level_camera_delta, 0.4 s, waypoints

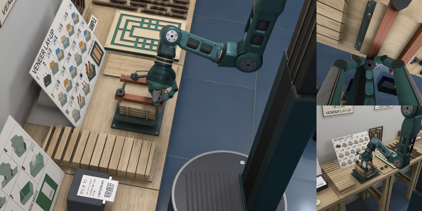R 99 1358 1222, 1 100 0, 31 0 95, 26, tips 0 -19 152, 19 11 152, -19 11 150. Base. Camera 1487, 5 75 66, 100 -7 0

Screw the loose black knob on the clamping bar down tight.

R500500500501579501484t500512495i485491493m511494495 B500500500
